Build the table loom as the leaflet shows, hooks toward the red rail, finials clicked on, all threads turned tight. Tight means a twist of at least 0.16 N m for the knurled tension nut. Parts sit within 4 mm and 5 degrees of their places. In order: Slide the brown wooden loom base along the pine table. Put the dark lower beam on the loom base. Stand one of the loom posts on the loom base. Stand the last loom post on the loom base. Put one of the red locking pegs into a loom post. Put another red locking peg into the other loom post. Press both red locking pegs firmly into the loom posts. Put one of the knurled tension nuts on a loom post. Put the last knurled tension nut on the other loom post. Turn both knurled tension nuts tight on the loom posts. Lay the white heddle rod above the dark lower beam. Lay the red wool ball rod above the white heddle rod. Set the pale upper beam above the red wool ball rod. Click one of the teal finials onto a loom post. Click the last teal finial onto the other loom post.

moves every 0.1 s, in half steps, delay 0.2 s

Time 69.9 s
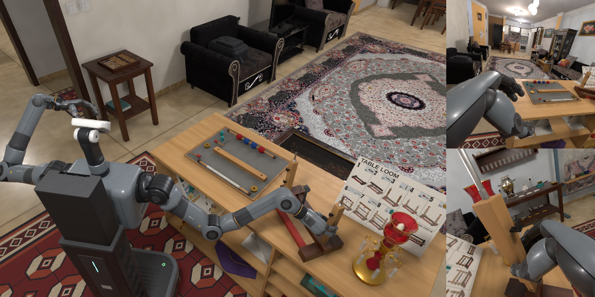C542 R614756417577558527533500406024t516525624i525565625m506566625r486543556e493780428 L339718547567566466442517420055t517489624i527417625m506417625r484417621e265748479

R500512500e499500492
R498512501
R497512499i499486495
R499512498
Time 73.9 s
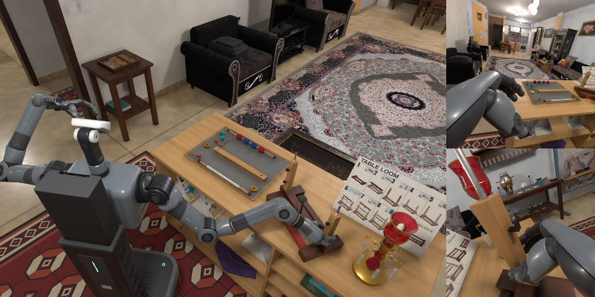C542 R614771417577558527533500406039t517518624i526574625m506574625r487540564e488785428 L339718547567566466442517420055t517489624i527417625m506417625r484417621e265748479

Rt500501500
hold
hold
R483488494t500496500i500504500m500504500
R464474488t500501500i500500499m500500499
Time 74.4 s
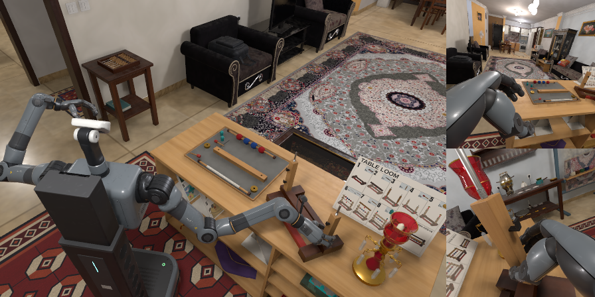C542 R614771417577558527533500406038t517519624i526574625m506574625r487540566e488785428 L339718547567566466442517420055t517489624i527417625m506417625r484417621e265748479

R448472487t500501500m500499500e479512484
R439476490i500498500m500498500e473516484
R428486497e463524492
R424496502e456528497
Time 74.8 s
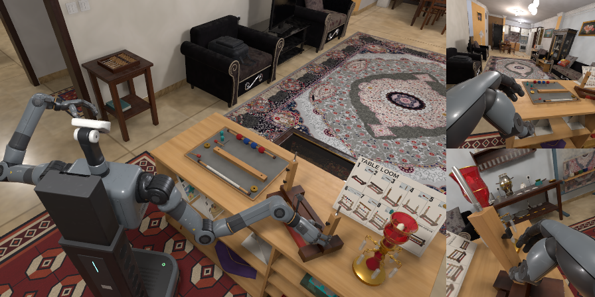C542 R605765415577558527533500406038t517519624i526574624m506574625r487540566e483788426 L339718547567566466442517420055t517489624i527417625m506417625r484417621e265748479

R450502503
R483502500
R500504500
hold
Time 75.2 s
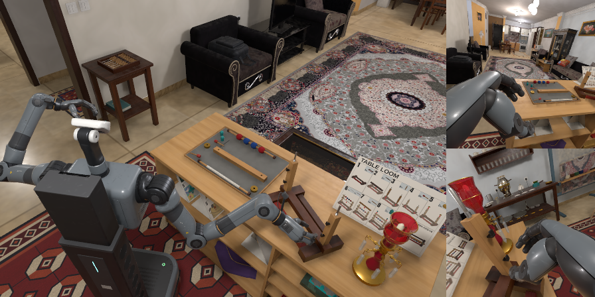C542 R593763415577558527533500406037t517520624i526574625m506574625r487540566e476793426 L338718547567566466442517420055t517489624i527417625m506417625r484417621e265748479

hold
hold
Rt500499500i500502500
R500502500t500492501i501510502m500490495
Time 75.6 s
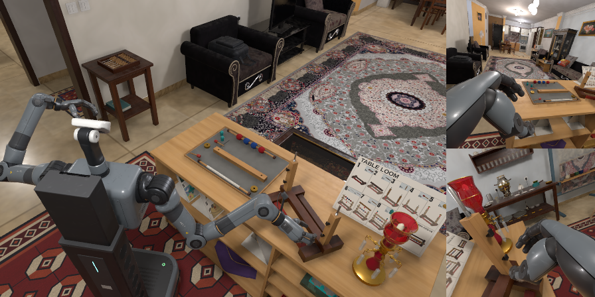C542 R593764415577558527533500406037t517520624i526574625m506574625r487540566e476793426 L339718547567566466442517420055t517489624i527417625m506417625r484417621e265748479

Rt500481501i502518502m500478480
Rt500474499i502525499m500472462
Rt500475497i502522497m500481458
hold
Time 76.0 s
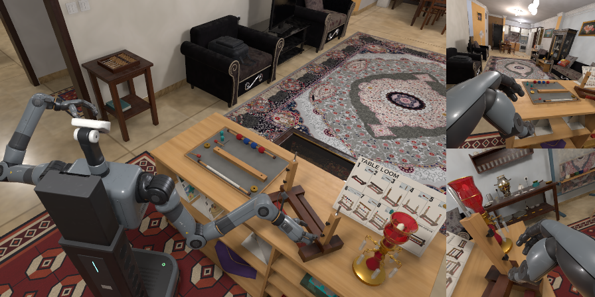C542 R593764415577558527533500406048t517508625i527587627m506557612r487540566e476793426 L339718547567566466442517420055t517489624i527417625m506417625r484417621e265748479

Rm500498490
Rm500500496
hold
hold
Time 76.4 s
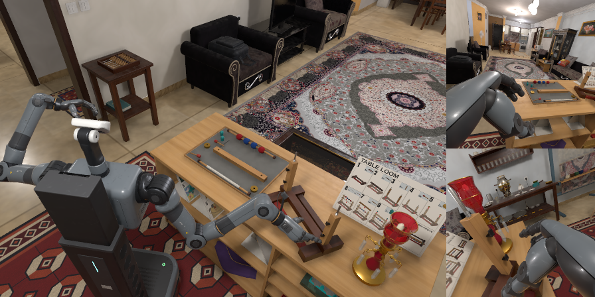C542 R593764415577558527533500406070t517488622i529605624m506544576r487540566e476793426 L339718547567566466442517420055t517489624i527417625m506417625r484417621e265748479

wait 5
R485482535501488497500t500508502i500498501
R469460573502476495500t500514502i499493502
R462452587502472495500t500517501i499489501
R463452586503470497500t500512500i499489500e506498504
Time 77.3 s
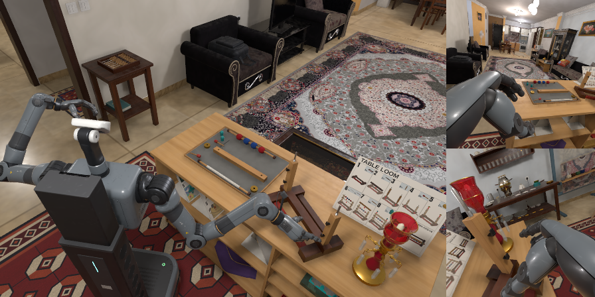C542 R591760420576557532539500408066t517491623i529604624m506544575r487540566e475793427 L339718547567566466442517420055t517489624i527417625m506417625r484417621e265748479

R463456586503470497500t500510500i499492499e510494503
R462458587500470496500t500512500i499492499e512494509
R460460587500472496500t500515500i499489500e513496512
R456462589501472497500t500513500i499488500e514494514
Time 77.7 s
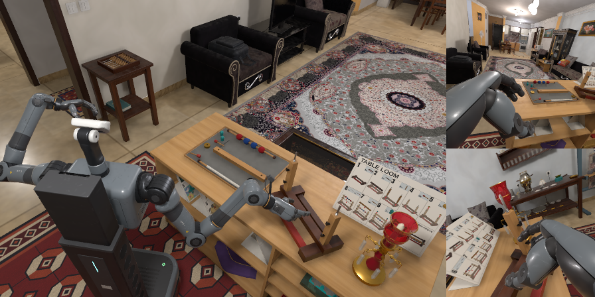C542 R582750440569554549558500418043t517508624i528590625m506544575r487540566e475794429 L339718547567566466442517420055t517489624i527417625m506417625r484417621e265748479

R455466587501472497500t500509500i499488500e514494516
R455470587501472497500i499488500e515494518
R453472587501472497500t501499499i500496499e518492519
R451472586499472498500t501510497i499488497m500500497r500500498e520490518
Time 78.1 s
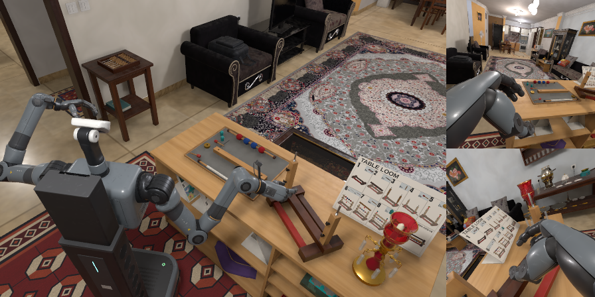C542 R572741460559551562574498432021t517522624i526576625m506544575r487540566e477793432 L339718547567566466442517420055t517489624i527417625m506417625r484417621e265748479

R446474586497472497500t500498500i500499500m500499500r500500501e520490518
R442478585497472497500t500508499i499490499m500500499r500500499e518490521
R441482583497472499500t499497501i500503501m500500501r500500501e516492522
R439486582497472499500t500504499i500496499e518490521
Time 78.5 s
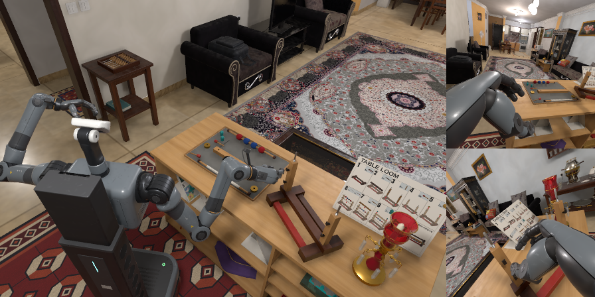C542 R561734480546551573586496449013t517526623i525568624m506544574r487540566e479792436 L339718547567566466442517420055t517489624i527417625m506417625r484417621e265748479

R436486581497472499500t500496501i501504501m500500501
R433488580496472500500
R432494581495472498500
R430498577495472498500
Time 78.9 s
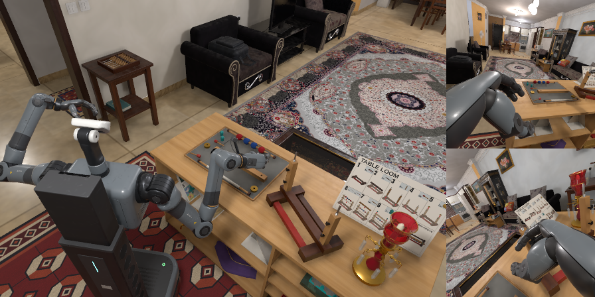C542 R546731499531553579594494468012t517526623i525567624m506544575r487540566e481791441 L339718547567566466442517420055t517489624i527417625m506417625r484417621e265748479

R427502574493472498500e516488522
R425506574491472499500e516486522
R424510573492472501500e514486527
R424512571491470499500
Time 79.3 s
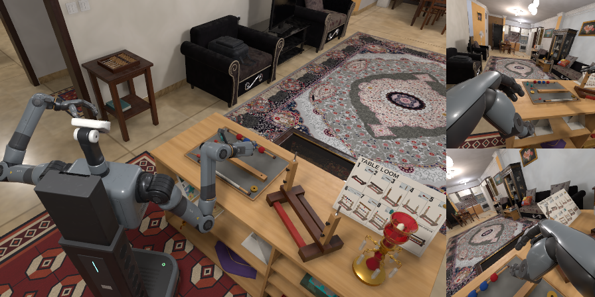C542 R530730516515556581599491488016t517524624i525569625m506544575r487540566e483790445 L339718547567566466442517420055t517489624i527417625m506417625r484417621e265747479

R422518567489470500500
R422526565489472500500
R421532563487472500500
R422538561485470499500e507490525
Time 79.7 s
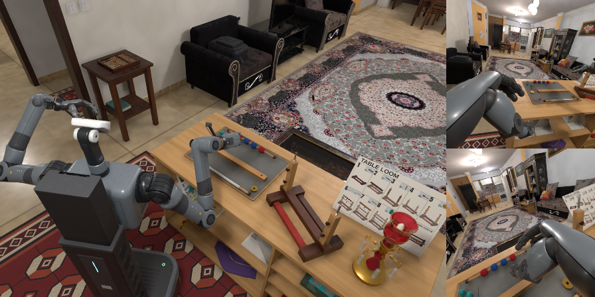C542 R512733531498563578599490510016t517524624i525569625m506544575r487540566e484788450 L339718547567566466442517420055t517489624i527417625m506417625r484417621e265748479

R423544556485470499500e508492521
R424550554483470500500e502494523
R426558548481470501500e497496520
R431566545481470501500e497498516
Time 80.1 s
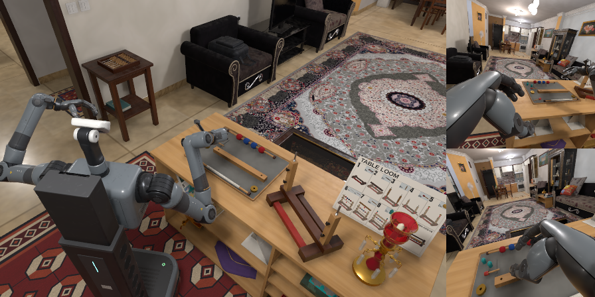C542 R494742544483571568594492533016t517524624i525569625m506544575r487540566e484788454 L339718547567566466442517420055t517489624i527417625m506417625r484417621e265748479

R439576542478472499500
R446582539477472500500
R457590535475472501500
R469596531474474499500
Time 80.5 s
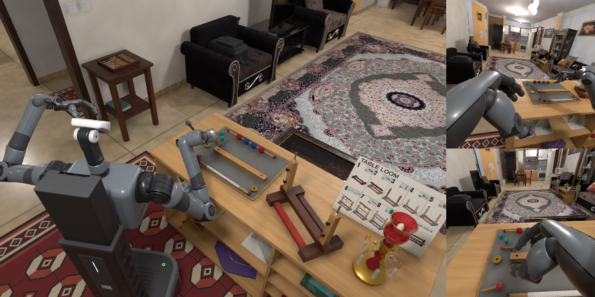C542 R479757554470581550585498553016t517524624i525569625m506544575r487540566e483788456 L339718547567566466442517420055t517489624i527417625m506417625r484417621e265748479

R479596529477478500500
R488592526481482501500
R494584525489488500500
R499572522496494500500
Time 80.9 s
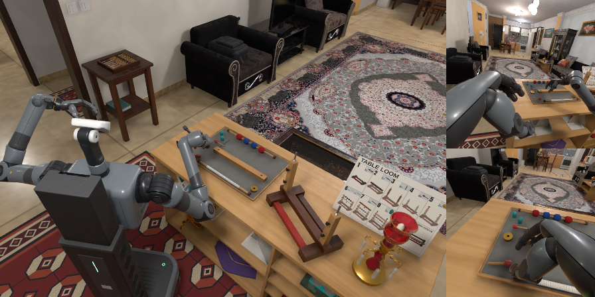C542 R472778560463589528573510567016t517524624i525569625m506544575r487540566e482789456 L339718547567566466442517420055t517489624i527417625m506417625r484417621e265748479

R502542512
hold
R500504500500502500500
R500502500e508494504
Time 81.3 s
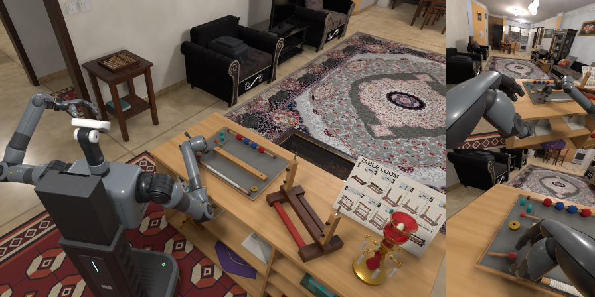C542 R472790564462590522570513570016t517524624i525569625m506544575r487540566e481790455 L339718547567566466442517420055t517489624i527417625m506417625r484417621e265748479

hold
hold
R502518510
R505532519
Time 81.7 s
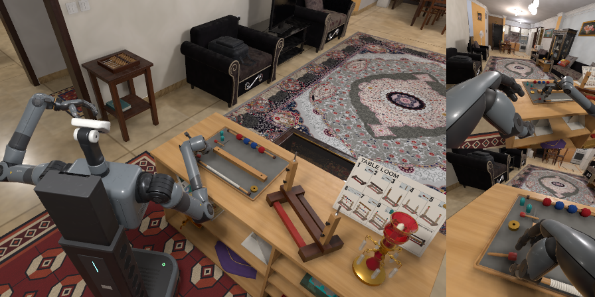C542 R472790564462590522571513570016t517524624i525569625m506544575r487540566e481789455 L339718547567566466442517420055t517489624i527417625m506417625r484417621e265748479

R506536521
R505534519
R503530514
R503528508t500503500i500498500
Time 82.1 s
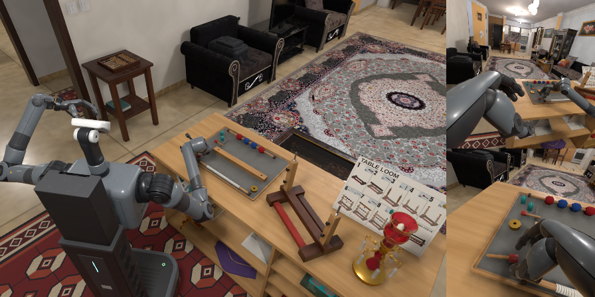C542 R473796568462590522571513570016t517524624i525569625m506544575r487540566e480790456 L339718547567566466442517420055t517489624i527417625m506417625r484417621e265748479

R501526504t500506500i500496500
R500524500i500496500
R500516500t500505500i500496500
Rt500504500i500496500
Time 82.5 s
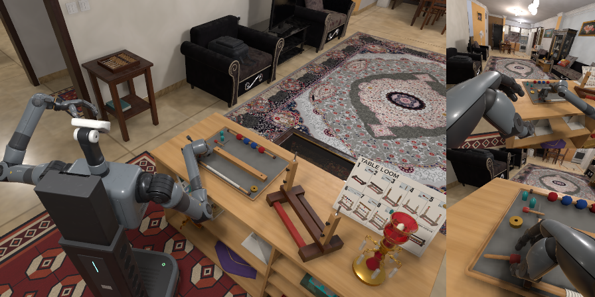C542 R473802569462590522571513570011t517527624i525566625m506544575r487540566e479790455 L339718547567566466442517420055t517489624i527417625m506417625r484417621e265748479

Rt500504500i500496500
Rt500500499i500499500
Rt500504498i499495498m500500499r500500499
Rt501509497i499491497m500500497r500500497
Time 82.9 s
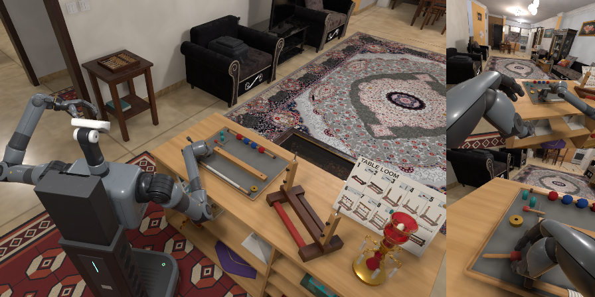C542 R473802569462590523571512570006t517531624i525564625m506544575r487540566e479790455 L339718547567566466442517420055t517489624i527417625m506417625r484417621e265748479

Rt501511497i499488496
Rm500500497r500500497
Rm500500497r500500497
Ri499490497m500500497
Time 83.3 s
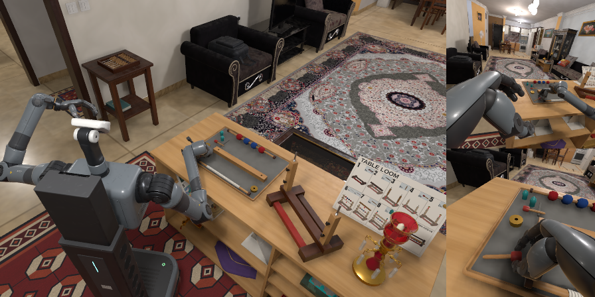C542 R473802569462590523571512570005t516532623i525563624m506544572r487540564e479790455 L339718547567566466442517420055t517489624i527417625m506417625r484417621e265748479

Rm500500497r500500497
Rm500500497r500500497 Lt500502500i500497501m500505498r500501500
Lt500510500i501489501m500518489r501515495
Rt503510498m500500497r500501498 Lt500518500i502482500m500532473r502532481
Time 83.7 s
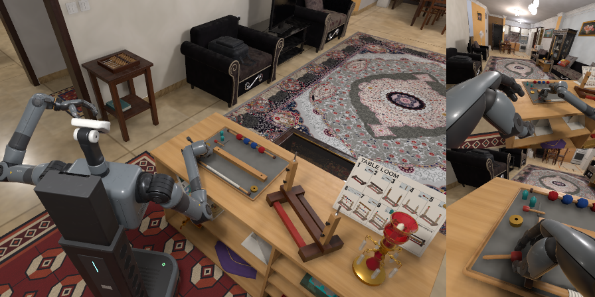C542 R473802569462590523571512570005t516532623i525562624m506544568r487540560e479790455 L339718547567566466442517420055t517489624i527417625m506417625r484417621e265748479

Lt500519498i502483498m500532462r503539458
Lt500515498i501489498m500520463r502527455
Rm500501498r500501499
Lm500501491r500502488
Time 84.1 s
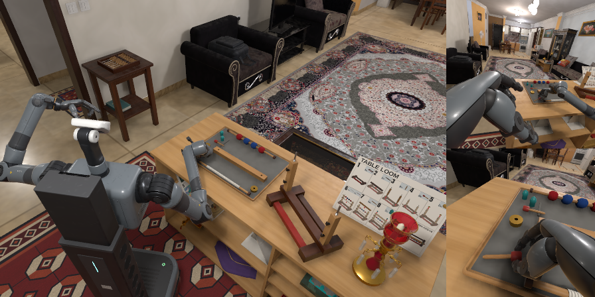C542 R473802569462590523571512570005t516532623i525563624m506544565r487541558e479790455 L339718547567566466442517420066t517508623i529398625m506453592r487455591e265748479

Li500498499m500500497r500500494
R499502498
R499482498
R499456498501498502500t502508498i499491497r500501499
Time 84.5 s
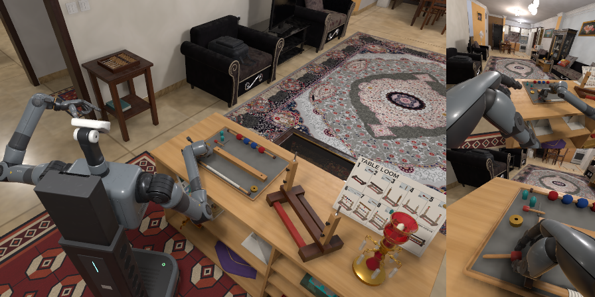C542 R473802569462590523571512570005t517532623i525563625m506545564r487542557e479790455 L339718547567566466442517420070t517513622i529397624m506456576r487460569e265748479

R497434491503492503500t502504499i500495499
R496426478506486504500t502503499i500496499m500500501r500500501
R495428468509476507500m500500502
R494434460510470509500t501504499i500495498r500499502
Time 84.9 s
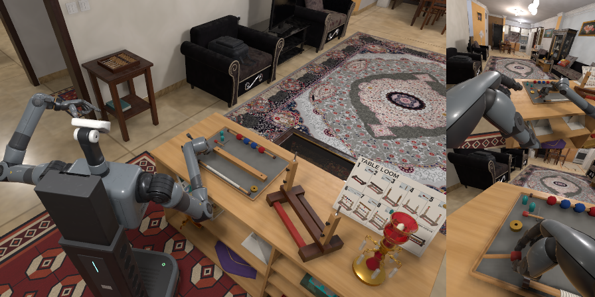C542 R472792568460589523568512573006t517532623i525563625m506545564r486543556e481789456 L339718547567566466442517420069t517513622i529399625m506456575r487460567e265748479

R492436456512466510500t501506499i500494498
R492436456512466510500t501507498i500493498m500500499r500500499
R493434458512466510500t501509498i499492498
R493436458510466511500t501510497i499491497
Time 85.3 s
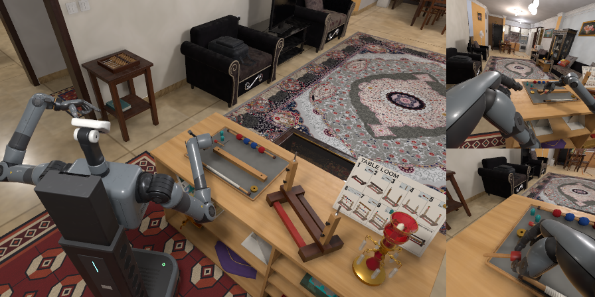C542 R471776559449584520549509587006t517531623i525563624m506545565r487542558e484788452 L339718547567566466442517420069t517513622i529399625m506456575r487460567e265748479

R492436456510466511500t501510497i499490497m500500499
R492436456512466510500r500501499
R493436458512466510500t502511497i499489497
R491434459510466511500
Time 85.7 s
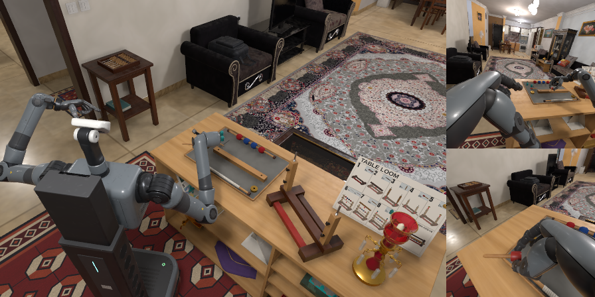C542 R468761549439578513525503597005t516532623i525562624m506545564r487542557e486786452 L339718547567566466442517420069t517513622i529399625m506456575r487460567e265748479

R491434459510466511500
R493436458512464510500e524474519
R493436458512464510500e534466511
R493436458510466511500e537460508
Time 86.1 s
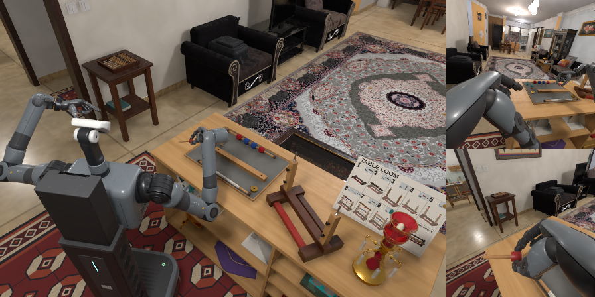C542 R466746539431572503500495600005t516532623i525562625m506545564r486543556e489783456 L339718547567566466442517420069t517513622i529399625m506456575r487460567e265748479

R491434459510466511500e536460510
R493438462510468511500e532462512
R496464478507480508500e522474509
hold
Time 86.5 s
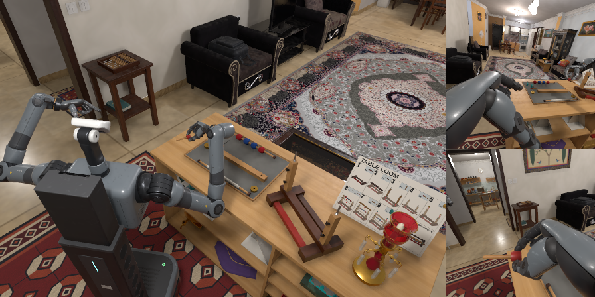C542 R464731529427568491475485596005t516532623i525562625m506545564r486543556e496776457 L339718547567566466442517420069t517513622i529399625m506456575r487460567e265748479

R500500500t503509498i499491497
Rt503505499i500494498
Rt503504499i500496498m500500501r500499501
R500492500t502504499m500500502r500499502e501484504 L500492500e499484503
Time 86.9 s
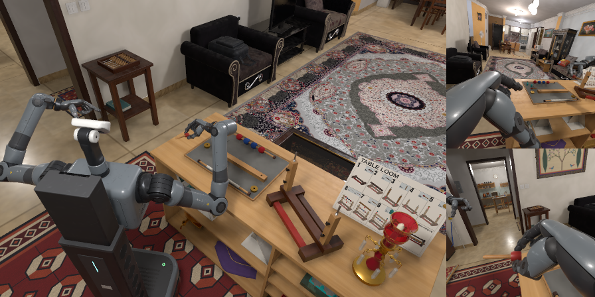C542 R463728527426566489470482594005t517532623i525562625m506545564r486543556e497775457 L339718547567566466442517420069t517513622i529399625m506456575r487460567e265748479

R500476500e501468504 L500476500e499468503
R500462500t500505499m500499502r500499502e504454505 L499462498e500454504
R500454500e505450509 L499454498e500450504
R500452500e505448509 L500452500e498448507
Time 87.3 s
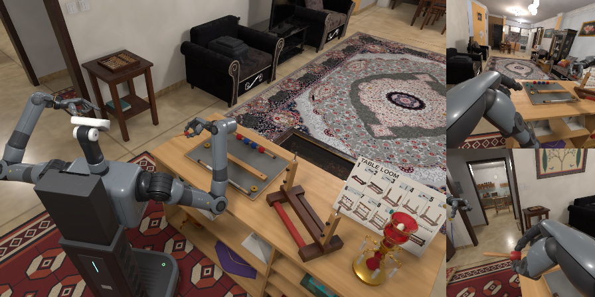C542 R463724528426566489470482594006t518531623i525563624m506545565r487542558e497769457 L339714547567566466442517420069t517513622i529399625m506456575r487460567e265742479

R500458500e504450505 L500458500e500450504
R500470500e499458498 L500470500e500458500
Re499476498 Le499474498
hold
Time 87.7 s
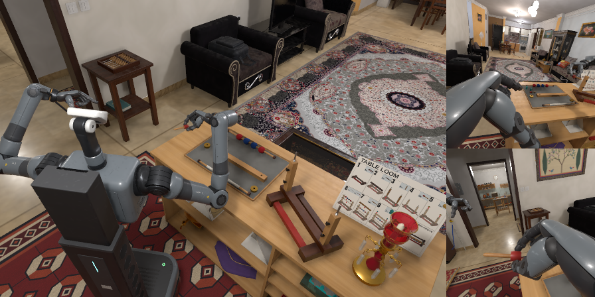C542 R463714528426566489470482594006t517531623i525563624m506544566r487541559e497760457 L339704547567566466442517420069t517513622i529399625m506456575r487460567e265733479

R500502500 L500502500
hold
hold
hold
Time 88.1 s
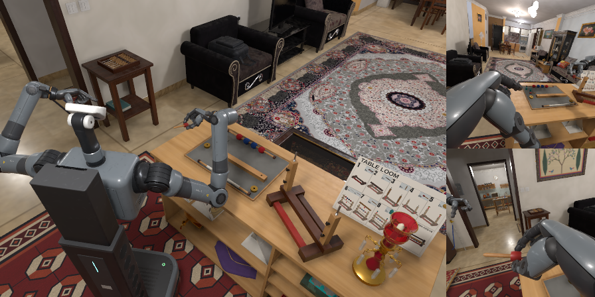C542 R463713528426566489470482594006t517531623i525563624m506544566r487541559e497759457 L339703547567566466442517420069t517513622i529399625m506456575r487460567e265732479

B491500500
B476500501
B463500500
B457500500
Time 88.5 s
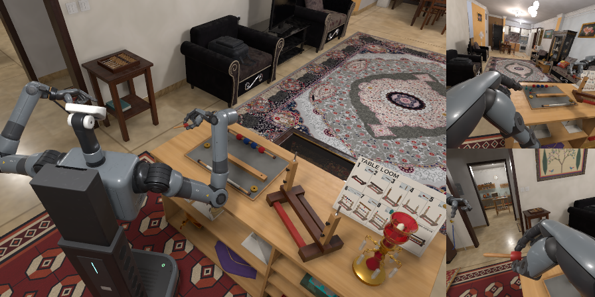C542 R463713525426566488469483594006t517531623i525563624m506544566r487541559e496759452 L338704545567566465442517420069t517513622i529399625m506456575r487460567e264732474

B459500500
B470500500
B486500499
R502508512498500501500 B498500495
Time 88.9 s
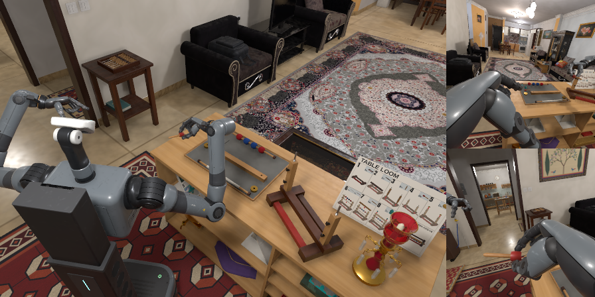C542 R460712505426566489469482593006t517531623i525563624m506544566r487541559e493759436 L335702525567566466442518420069t517513622i529399625m506456575r487460567e261732457

B502500488
B501500478
L502500495 B500500468
R502500493 B500500460
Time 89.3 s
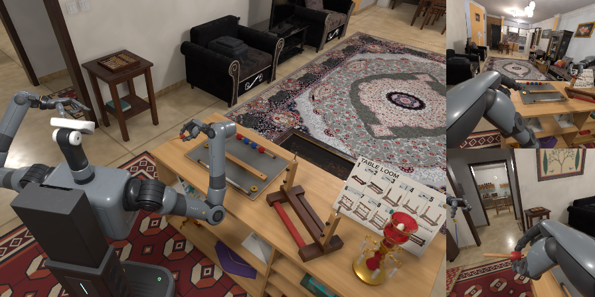C542 R463713504425566491473483595006t517531623i525563624m506544566r487541559e494759432 L339703528566566463440517422069t517513622i529399625m506456575r487460567e263732461

B500500453
L503504503 B500500446
R502502499 B500500439
B500500434
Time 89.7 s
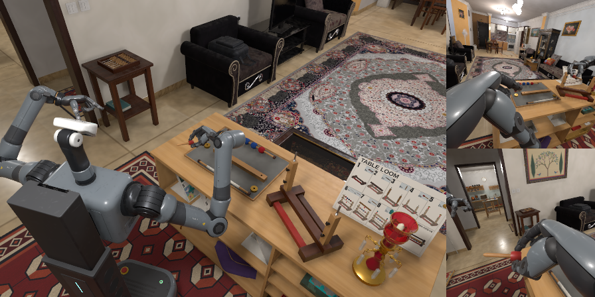C542 R475713491425566501486482597006t517531623i525563624m506544566r487541559e496759415 L356703532560566455429517431069t517513622i529399625m506456575r487460567e271732477

L501500497 B500500429
B500500425
B500500422
B500500420
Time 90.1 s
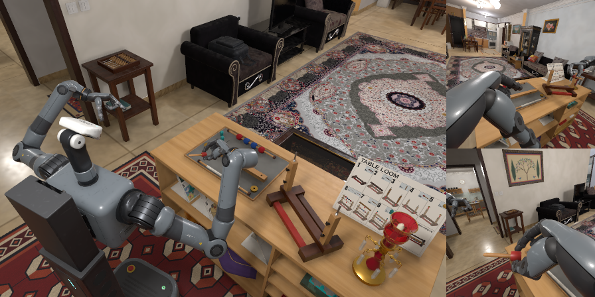C542 R491713468427566517507482598006t517531623i525563624m506544566r487541559e495759390 L383703534549566443416517448069t517513622i529399625m506456575r487460567e288732499

B500500418
B500500418
B500500419
B500500422
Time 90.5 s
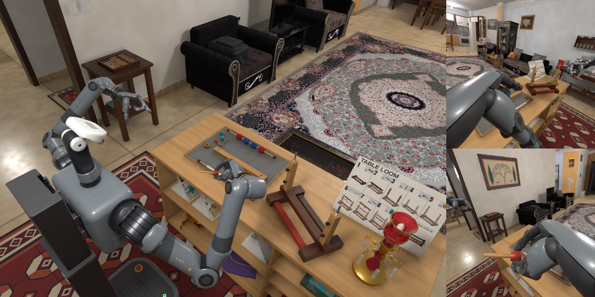C542 R502713440433566535531482593006t517531623i525563624m506544566r487541559e487759363 L413703530534566433406517470069t517513622i529399625m506456575r487460567e313732519

B500500426
B500500430
B500500435
B500500442
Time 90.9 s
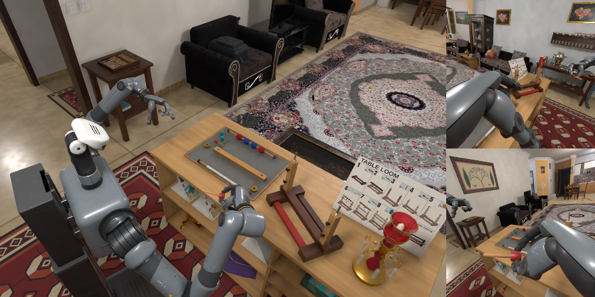C542 R506713411443566549552482584006t517531623i525563624m506544566r487541559e473759340 L440703519517566427402517492069t517513622i529399625m506456575r487460567e340732532

B500500448
B500500455
R499502503 B500500463
L498502501 B500500472
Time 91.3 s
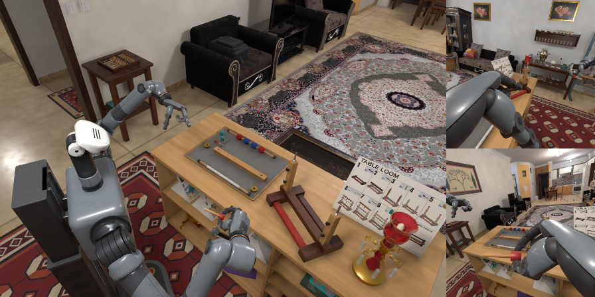C542 R504713391452566558565482574006t517531623i525563624m506544566r487541559e461759326 L457703508505566425402517509069t517513622i529399625m506456575r487460567e360732537

B500500481
B500500490
R501502502 L497502503 B502500497
B511500500
